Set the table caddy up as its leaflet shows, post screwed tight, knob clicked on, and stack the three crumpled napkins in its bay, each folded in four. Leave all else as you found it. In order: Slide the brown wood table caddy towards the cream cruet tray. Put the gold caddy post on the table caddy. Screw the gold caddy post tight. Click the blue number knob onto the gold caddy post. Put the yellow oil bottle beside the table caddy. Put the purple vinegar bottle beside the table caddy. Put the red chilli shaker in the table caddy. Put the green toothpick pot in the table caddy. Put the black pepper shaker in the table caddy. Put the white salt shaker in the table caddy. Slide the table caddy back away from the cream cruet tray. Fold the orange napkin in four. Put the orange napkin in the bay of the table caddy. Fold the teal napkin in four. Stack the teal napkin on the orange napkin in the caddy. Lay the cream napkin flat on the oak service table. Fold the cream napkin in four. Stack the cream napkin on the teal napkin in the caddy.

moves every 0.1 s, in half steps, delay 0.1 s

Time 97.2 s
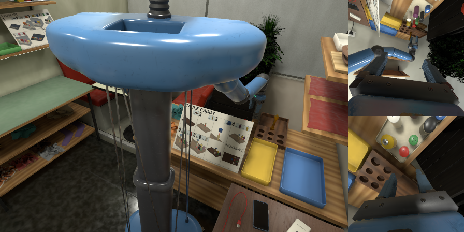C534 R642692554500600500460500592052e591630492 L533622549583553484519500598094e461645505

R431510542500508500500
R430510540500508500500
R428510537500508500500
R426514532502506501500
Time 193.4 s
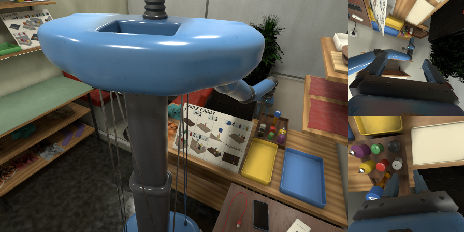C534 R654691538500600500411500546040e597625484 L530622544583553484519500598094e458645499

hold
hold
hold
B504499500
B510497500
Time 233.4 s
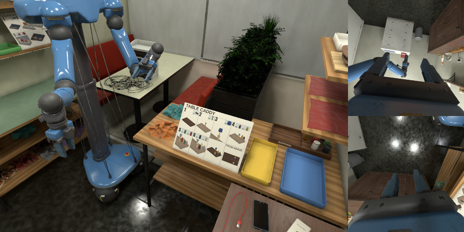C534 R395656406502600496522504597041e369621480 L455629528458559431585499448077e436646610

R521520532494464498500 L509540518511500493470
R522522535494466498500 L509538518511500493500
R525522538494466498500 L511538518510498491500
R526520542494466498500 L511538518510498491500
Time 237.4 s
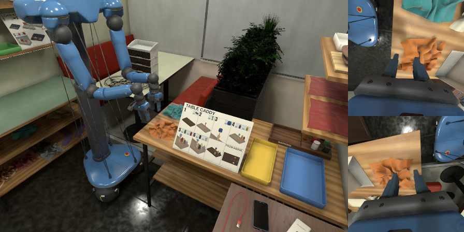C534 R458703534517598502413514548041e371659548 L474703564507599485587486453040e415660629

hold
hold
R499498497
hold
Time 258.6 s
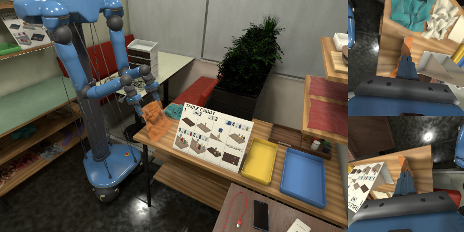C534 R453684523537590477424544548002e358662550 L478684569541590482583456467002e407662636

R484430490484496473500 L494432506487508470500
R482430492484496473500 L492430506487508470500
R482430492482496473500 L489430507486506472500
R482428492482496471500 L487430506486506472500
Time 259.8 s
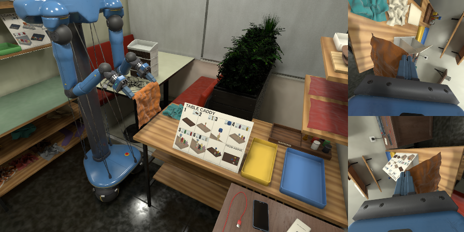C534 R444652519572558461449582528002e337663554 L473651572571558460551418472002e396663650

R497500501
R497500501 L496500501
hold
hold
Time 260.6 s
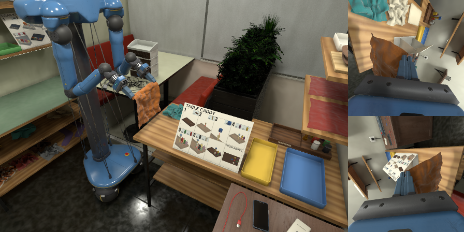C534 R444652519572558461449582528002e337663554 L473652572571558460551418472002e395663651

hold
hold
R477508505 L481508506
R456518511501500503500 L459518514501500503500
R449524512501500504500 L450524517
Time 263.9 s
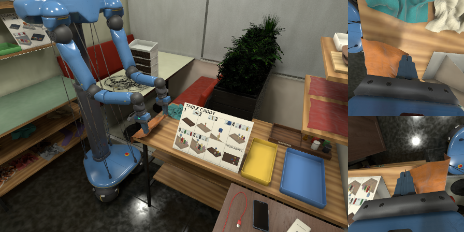C534 R464707502519598489414522547002e380655538 L494707555519598489585478453002e426654618

R505506497
hold
hold
hold
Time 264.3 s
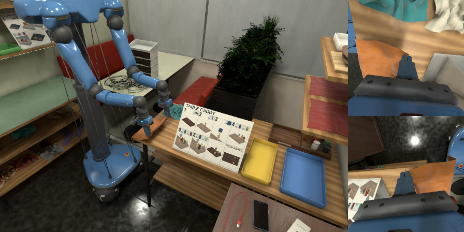C534 R467710500518598490414521547002e382653537 L496710554518598489586479453002e428652616

L500500500
hold
hold
hold
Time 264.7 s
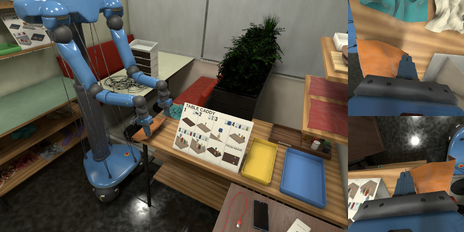C534 R466710501518598490414521547002e382653537 L496710554518598489586479453002e428652616

hold
R508506494 L508506494
R518512489 L518514489
R523514487 L523514487
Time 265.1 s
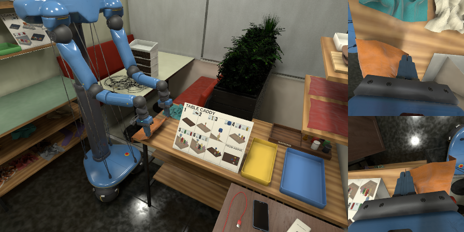C534 R468711500518598490414521547002e384652536 L497711553518598489586479453002e430651615

R523516487 L523514487
R522514486 L524514485
R522510486 L522512486
R522510486 L522508486
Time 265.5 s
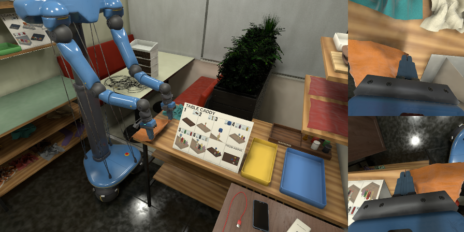C534 R473714497518598490414520547002e390648533 L503714550518598490586479453002e435647611

R522508486 L519508487
R513504492 L513504492
hold
hold
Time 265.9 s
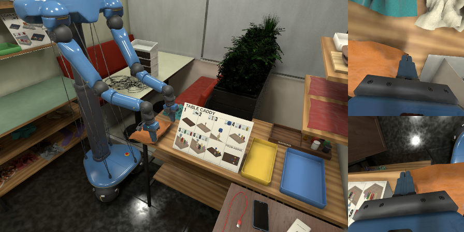C534 R477716495518598490414521547002e393646532 L506716548518598489586479453002e438644608

hold
L497500501
hold
R494494504 L492494504
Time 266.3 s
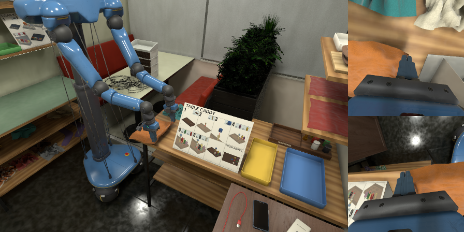C534 R477716495518598490414521547002e393646532 L506716548518598489586479453002e438644608

R482486511 L482486511
R471480518 L471480518
R467480523 L466478520
R467482523499500502500 L466482520
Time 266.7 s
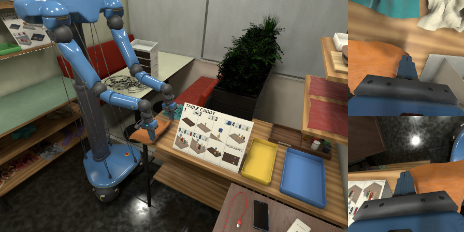C534 R473713497518598490414521547002e389649534 L503713550518598489586479453002e434648612

R467486523 L466486520501500503500
R468490521501500503500 L466490520503500503500
R468492521503500505500 L466492520503500505500
R465494522504500506500 L466494520504500506500
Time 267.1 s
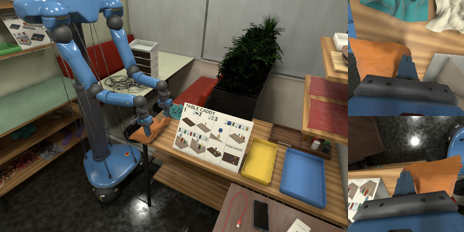C534 R466710502518598490414520547002e382654538 L495710555517598490586480452002e428653617

R463496521504500506500 L463496521504500506500
R463500521504500508500 L463500523504500508500
R463506521504500508500 L463506521504500508500
R465512522506500508500 L464514519504500508500
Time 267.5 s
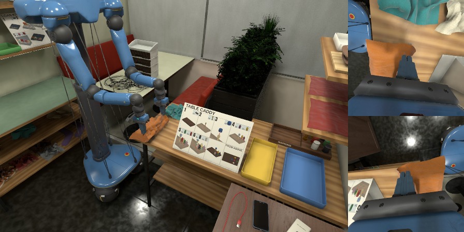C534 R458709506513599493413515547002e376656540 L487709559513599493586485452002e424655620

R468518521506500508500 L466518518506500508500
R469522517503500509500 L468522519506500508500
R469524517503500509500 L471524518504500508500
R469526517506500508500 L471526518504500508500
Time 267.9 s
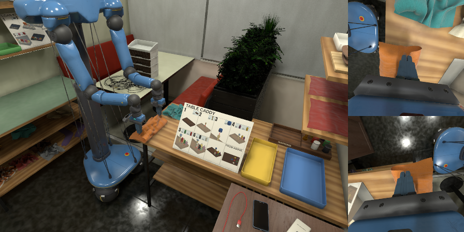C534 R450713511507600496413508548002e372658542 L479713563507600496587492452002e420657623

R471528518504500506500 L471526516504500508500
R474530514504500506500 L474530514504500508500
R477532511504500508500 L477532513504500508500
R480534510504500508500 L480534510504500508500
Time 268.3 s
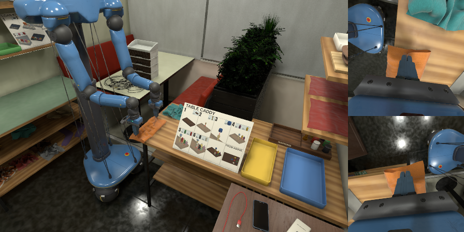C534 R444720514501600500412501548002e369659543 L473720567501600499587499451002e417659626

R484536509504500506500 L485536508504500508500
R489528507503500505500 L490528505
R495512503 L497512503
R499502502
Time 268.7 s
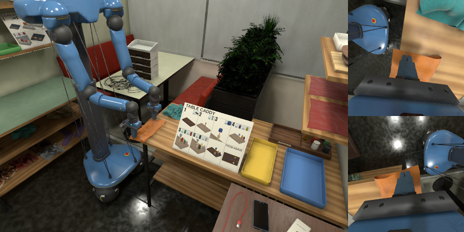C534 R441726516497600502412496548002e368659544 L470726569497600501587504451002e417659626

hold
hold
hold
hold
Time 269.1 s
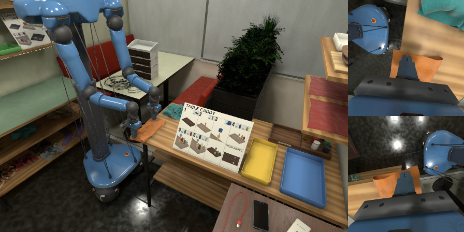C534 R440727516497600502412496548002e368659544 L470727569497600501587503451002e417659626

L501498498
hold
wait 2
R498502499500500500512 L499502502500500500512
R497506501500500500524 L499506504500500500524
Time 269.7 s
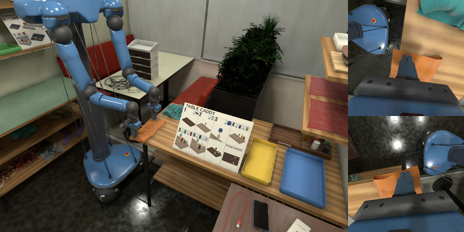C534 R441727516497600502412496548002e368659544 L470726569497600501587503451002e417658626

R494506504 L494506504
R492502506500500500538 L490502505500500500538
R489500507 L487500506
R487498508500500500531 L487500508500500500521
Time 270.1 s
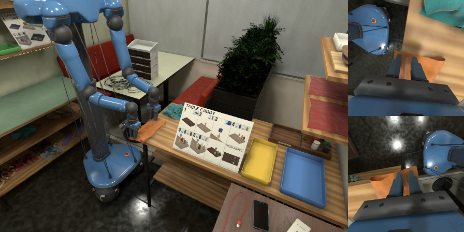C534 R439728517497600502412496548026e367660544 L468727570497600501587503452036e416659627

R485498508 L487498508
R487498506 L487496506
R490496505 L488496504
R492492504 L492492506
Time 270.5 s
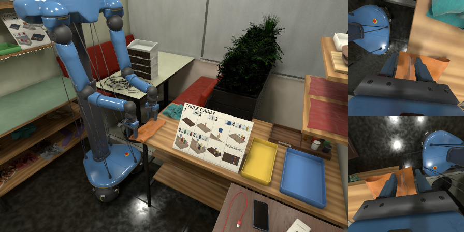C534 R436727518497600502412496548050e364660545 L466727571497600501587503452050e414660629

R492482504499500496500 L494482504499500497500
R494468504496500492500 L494470504496500492500
R493452502495500490500 L494452504495500490500
R492442499495500490500 L496442505495500490500
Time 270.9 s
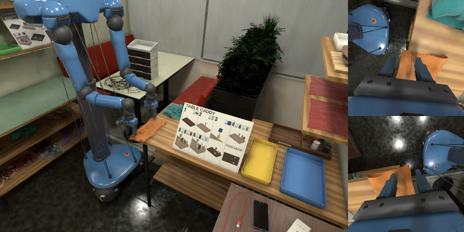C534 R435722519501600500412501548050e360661547 L464722572501600499587499451050e411661632

R496462499496500494500 L497462503
R500488500 L499488502
hold
hold
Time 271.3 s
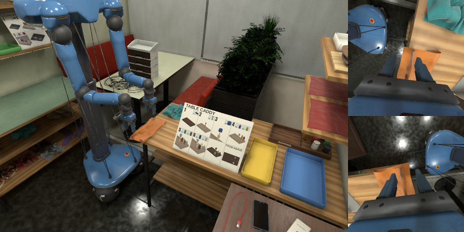C534 R434715519504600497412505548050e357662548 L464715573504600497587495451050e409661634

hold
hold
L497498501
hold
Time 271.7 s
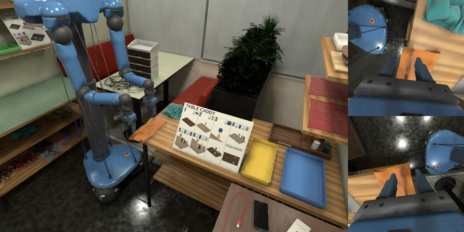C534 R434715519504600498412505548050e357662548 L464715573504600498587495451050e409661634

hold
hold
R492502506494500487486 L490502505492500487486
R482504511486500474500 L482504511486500474500
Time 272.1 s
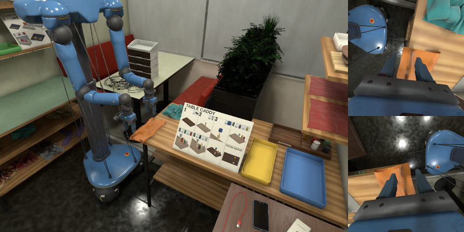C534 R434715519506600497413506548050e357662548 L464715573506600497587493452050e409661634

R475504513483500469500 L476506515482500471500
R477504513483500469500 L477506513483498469500
R482510511483500469500 L482510511483500469500
R489514507483500469500 L487514508482500471500
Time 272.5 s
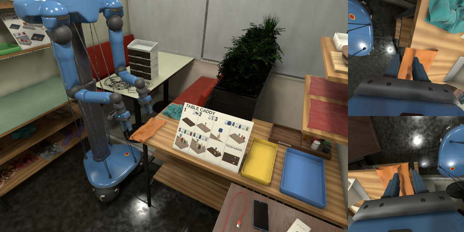C534 R429717522528595485417532546036e340663554 L459717575528595485583468454036e398663647

R492514506484500471500 L492516506482500471500
R492516504484500471500 L492516504483500469500
R492516504483500469500 L492518504483500469500
R492518504483500469500 L494518504482500471500
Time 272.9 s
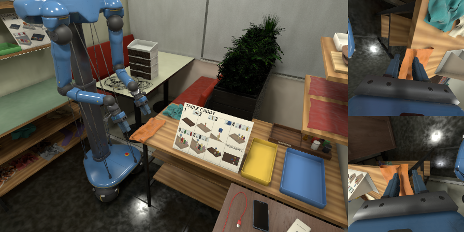C534 R428720523548584473427555540036e324661558 L457720577549583473573444460036e390662660

R495524503483500469500 L496524505482500471500
R497530501482500471500 L497530503484500471500
R500530500484500473500 L497532501486500474500
R501526498487500475500 L501528498487500477500
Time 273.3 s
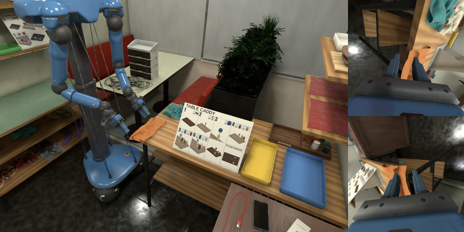C534 R426726523565566463442575532036e316658559 L456726578565566464558425468036e389660668

R505522497489500477500 L506522496488500479500
R517516493489500482500 L516514491487500481500
R528508486492498485500 L527508484491500484500
R536500481 L536502481
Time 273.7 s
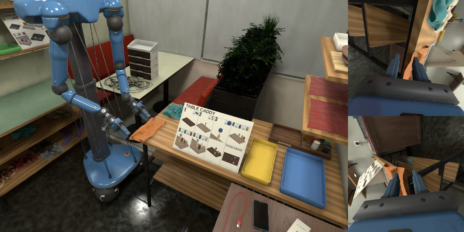C534 R430731522576551459455586524036e318659557 L459731575575551458545414476036e391661665

R532498481499500497500 L533496484
L517498493
R503498497 L505498497
hold
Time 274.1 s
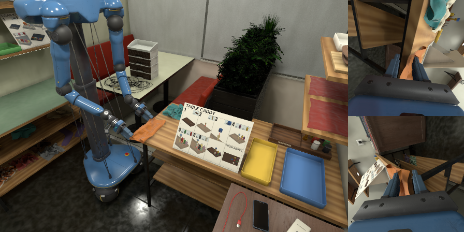C534 R434731519576550459456587524036e322660558 L464731573576550458544414476036e391661662

L497498501
hold
hold
hold
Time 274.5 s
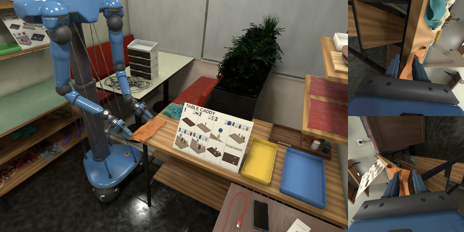C534 R434730519576550459456587524036e322660558 L463730573576550458544413476036e392661662

L500502500
hold
hold
R502496501500500500484 L501494498498500499484
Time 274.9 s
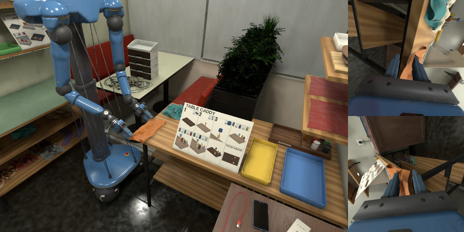C534 R434730519576550459456587524036e322660558 L463731573576550458544414476036e392661661

R504492499500500500464 L503492497498500499464
R505492497 L505492497
R503494497 L505494497
R503496499 L503496499
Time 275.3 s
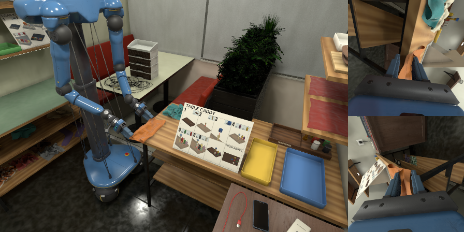C534 R435729519576550459456587524016e322660558 L464729572576550458544413477019e391661661

hold
R500498500
hold
hold
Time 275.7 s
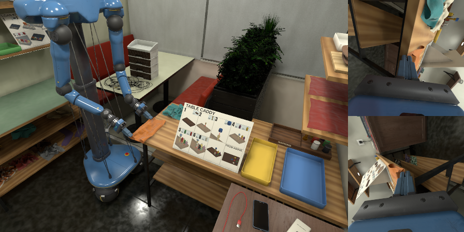C534 R435729519576550459456587524002e322660558 L464729572576550458544413477002e391661661

hold
R503468499 L502466501
R503436499 L503434499
R505424497 L505424497
R508424496 L508426496502500501500
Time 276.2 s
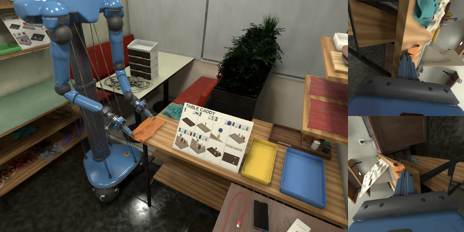C534 R436722518576550459456587524002e320659558 L465722572576550458544413477002e390661664

R511426493499502502500 L513426494
R514430490501502503500 L516428491
R518430489 L518430489502500501500
R521428488 L518430489
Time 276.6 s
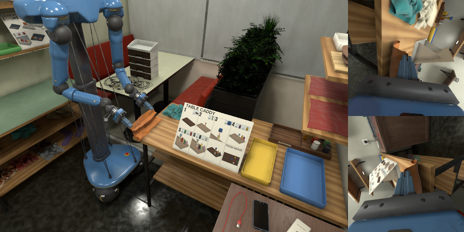C534 R438705517575551459455586525002e317659559 L467706571575551458545414476002e388660666

R516428489501500503500 L516428491501500503500
R513428492 L513426492
R508426496 L508426494
R503426499 L504426499
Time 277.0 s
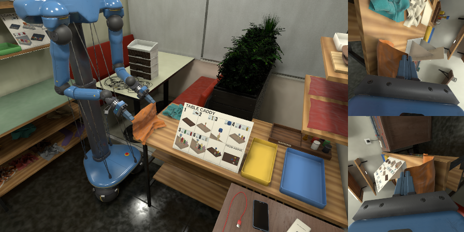C534 R441690515575552459454585525002e320659559 L471690569574552458546415475002e389661664

R500426500 L499426502
R497424501499500497500 L497426501499498497500
R493424502 L493426502
R491426503499500497500 L491426503499500497500
